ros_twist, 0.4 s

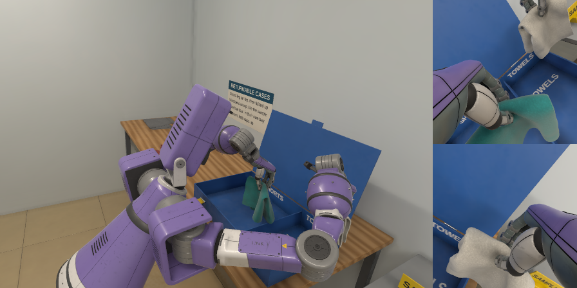R 631 -227 254, 5 1 -100, 100 0 5, 8, tips 17 37 123, 24 60 125, 6 59 124, -10 43 56. L 475 -13 252, 0 0 -100, -98 21 0, 8, tips 13 -36 125, 21 -58 126, 4 -59 126, -13 -52 121. Base. Camera -162 -718 789, 47 80 -37, 87 -48 6

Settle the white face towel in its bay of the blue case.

right_twist: {linear: {x: -0.004, y: -0.083, z: 0.003}, angular: {x: 0.00, y: 0.00, z: 0.00}}
right_gripper: {position: 0.000}
right_thumb: {thumb_x: 0.000, thumb_y: 0.000, thumb_z: 0.000}
right_index: {index_x: 0.000, index_y: 0.000, index_z: 0.000}
right_middle: {middle_x: 0.000, middle_y: 0.000, middle_z: 0.000}
right_ring: {ring_x: 0.000, ring_y: 0.000, ring_z: 0.000}
left_twist: {linear: {x: -0.054, y: -0.134, z: -0.011}, angular: {x: 0.00, y: 0.04, z: -0.01}}
left_gripper: {position: 0.000}
left_thumb: {thumb_x: 0.000, thumb_y: 0.000, thumb_z: 0.000}
left_index: {index_x: 0.000, index_y: 0.000, index_z: 0.000}
left_middle: {middle_x: 0.000, middle_y: 0.000, middle_z: 0.000}
left_ring: {ring_x: 0.000, ring_y: 0.000, ring_z: 0.000}
cmd_vel: {linear: {x: 0.000, y: 0.000}, angular: {z: 0.000}}
